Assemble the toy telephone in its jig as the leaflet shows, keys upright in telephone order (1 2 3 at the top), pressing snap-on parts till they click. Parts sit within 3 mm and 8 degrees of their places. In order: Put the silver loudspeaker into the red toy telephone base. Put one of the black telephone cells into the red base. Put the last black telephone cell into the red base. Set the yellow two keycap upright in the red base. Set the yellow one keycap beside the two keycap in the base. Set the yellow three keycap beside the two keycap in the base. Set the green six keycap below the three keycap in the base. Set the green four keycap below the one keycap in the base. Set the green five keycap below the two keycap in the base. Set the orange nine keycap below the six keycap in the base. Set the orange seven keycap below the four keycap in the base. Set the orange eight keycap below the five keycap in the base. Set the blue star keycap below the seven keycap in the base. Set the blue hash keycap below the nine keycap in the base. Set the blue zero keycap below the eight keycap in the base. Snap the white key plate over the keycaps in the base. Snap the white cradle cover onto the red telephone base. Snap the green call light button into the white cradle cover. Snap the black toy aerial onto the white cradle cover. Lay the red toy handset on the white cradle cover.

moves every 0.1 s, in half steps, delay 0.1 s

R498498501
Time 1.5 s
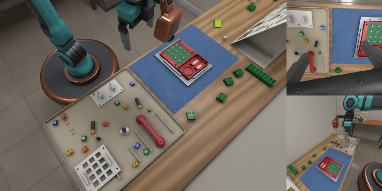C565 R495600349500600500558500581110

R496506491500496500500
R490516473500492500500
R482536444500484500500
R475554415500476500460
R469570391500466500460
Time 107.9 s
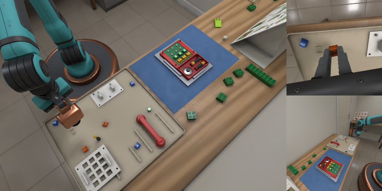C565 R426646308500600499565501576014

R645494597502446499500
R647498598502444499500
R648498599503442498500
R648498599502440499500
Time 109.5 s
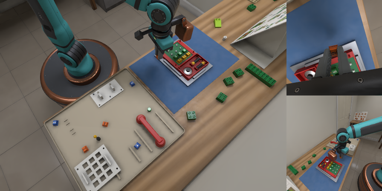C565 R516645366500600499450500587014

R580518554501472498500
R555522537501482498500
R529516521
R513510510500494500500
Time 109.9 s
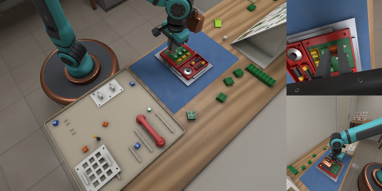C565 R529648375500600500438500579014

hold
R500498500500498500500
hold
hold
hold
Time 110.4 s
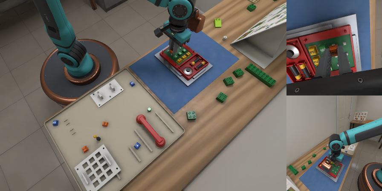C565 R530649375500600500437500577014

hold
R497498497
hold
hold
R496496499
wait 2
R497504500
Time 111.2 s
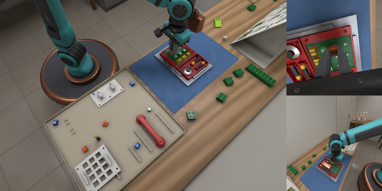C565 R530649375500600500437500577014

R497512500
R497516500
R497516500
R496514499
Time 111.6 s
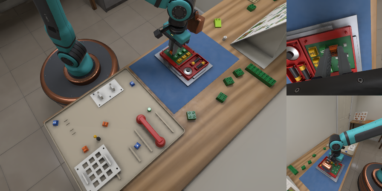C565 R530650375500600500437500577014

R497512500
R497508500
R497506500
hold
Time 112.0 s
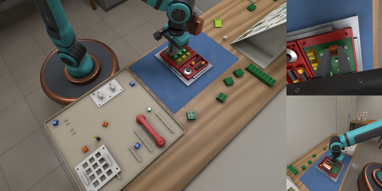C565 R529653375500600500437500577014

hold
hold
hold
R497498500500500500510
hold
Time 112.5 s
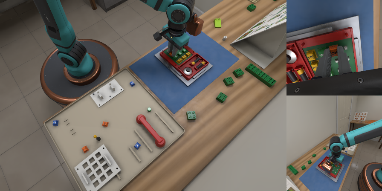C565 R529653375500600500437500577014

hold
hold
hold
R500500497498500499493
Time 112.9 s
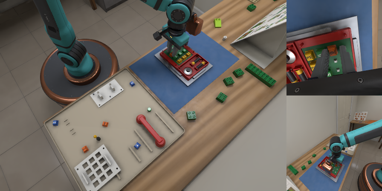C565 R529653375500600500437500577023

hold
hold
hold
hold
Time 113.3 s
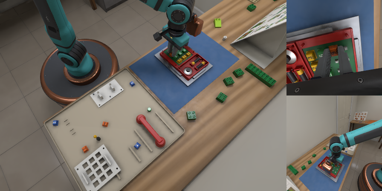C565 R529654375500600500437500577016

hold
hold
R500482500
R495466496
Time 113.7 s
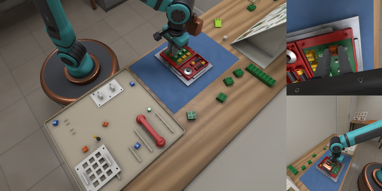C565 R529653375500600499437501577017

R481444479
R460432454
R431440420
R409456394500500500514
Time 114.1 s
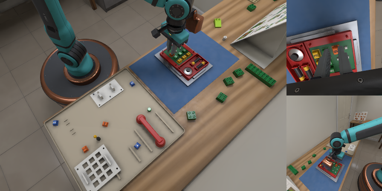C565 R526646371500600499437501577016

R391476374
R385488366500502500500
R384496364
R382498363
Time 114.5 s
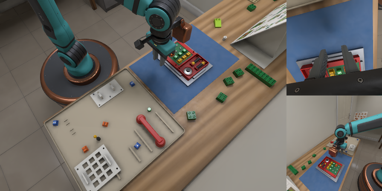C565 R511642353501600500437500578030

R383498361
R383500362
R382500363
R381500363499500502500
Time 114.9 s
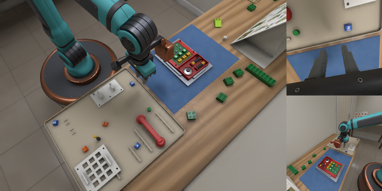C565 R493642331501600500437500578030

R381498363
R383498362
R383498362
R383500362
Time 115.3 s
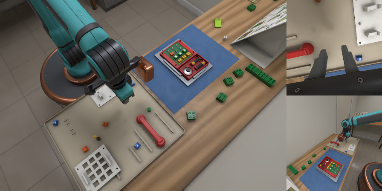C565 R475642310501600501437500578030

R383500362
R384500363
R385502366
R389508370499502502500
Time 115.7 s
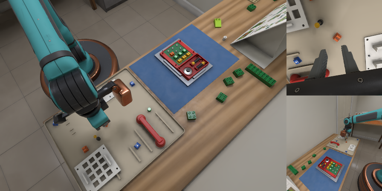C565 R458642289501600501437500578030

R403522388
R422536409
R449548442
R472550470
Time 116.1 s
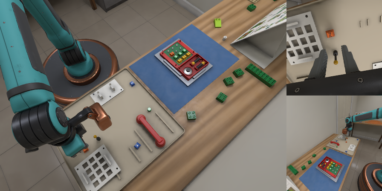C565 R443645272501600501438500578030

R489536488
R496520499
hold
hold
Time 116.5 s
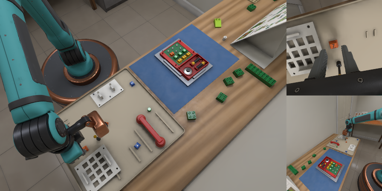C565 R441651269500600500438500578030

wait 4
R502498504
R503498505
hold
hold
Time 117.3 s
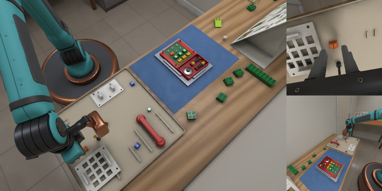C565 R441651269500600500438500578030

hold
hold
R500512500
R500526500
R501536498
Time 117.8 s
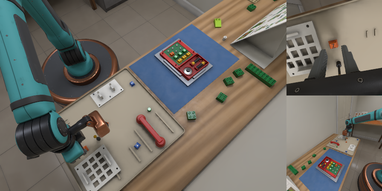C565 R441652269500600500438500578030

R500536500
R502528501
R500522503
hold
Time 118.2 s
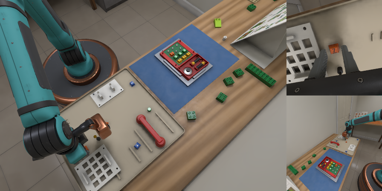C565 R441658269500600500438500578030

hold
hold
hold
R499498502500500500470
hold
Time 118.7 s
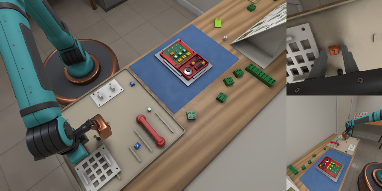C565 R442659269500600500438500578030

hold
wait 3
R500494503
R500476503
R500454503
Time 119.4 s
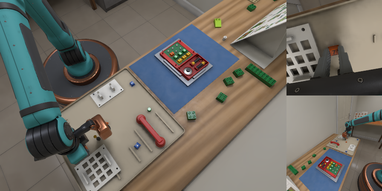C565 R441659269500600500438500578017

R500420503
R504398508500498500500
R529400538500488500500
R561422574500476500500
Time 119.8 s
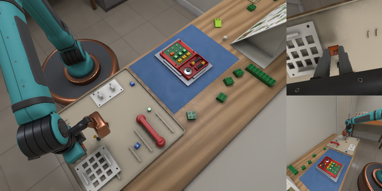C565 R442650269500600500438500578017

R589452606500464500500
R602474624500458500500
R608488630500454500500
R611494632501452499500
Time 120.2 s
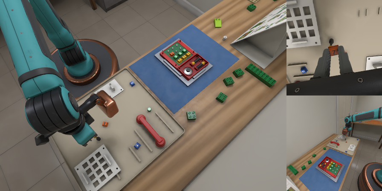C565 R453641282500600500426500568017

R611498634502450499500
R612498634502448499500
R612498636502448499500
R613498635502446499500
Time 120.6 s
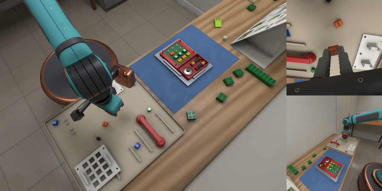C565 R470640301500600500411500547017

R611498635502444499500
R611500634502444499500
R613500633502444499500
R613500633502444498500
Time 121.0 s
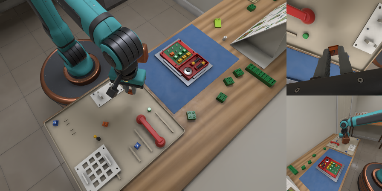C565 R487640322499600500402499519017

R612498634502444498500
R612498633502444498500
R612498634502444498500
R612500633502446500500
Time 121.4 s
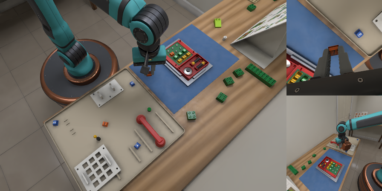C565 R505640342500600499401500489017

R614500633502448498500
R612500633502450499500
R610504630501452498500
R605510623501456498500
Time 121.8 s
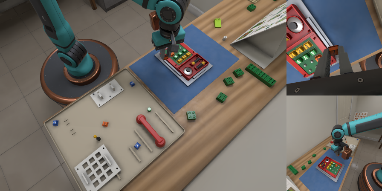C565 R522640362500600500407500462017

R590524606501462498500
R573538587503468499500
R548544559503476499500
R528542534501482498500
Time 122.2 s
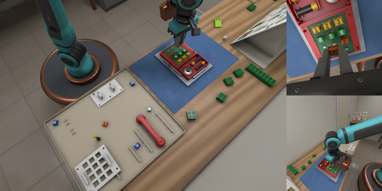C565 R537643380500600500418500443017

R512530514
R503516505
R500504503500498500500
hold
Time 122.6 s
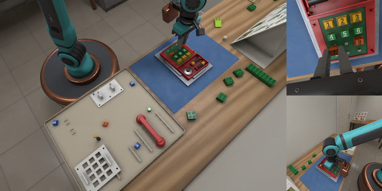C565 R541649384500600500422500437017

hold
R498498499
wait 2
R497498497
R495498496
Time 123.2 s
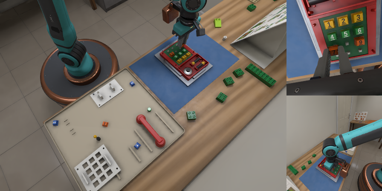C565 R541649384500600500423500437017

hold
hold
hold
R496504499
R496512502
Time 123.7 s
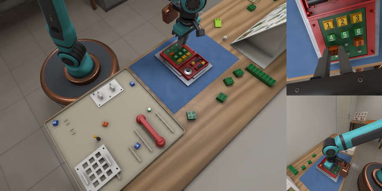C565 R541649384500600500423500437017

R496518502
R497520500
R497518500
R497514500
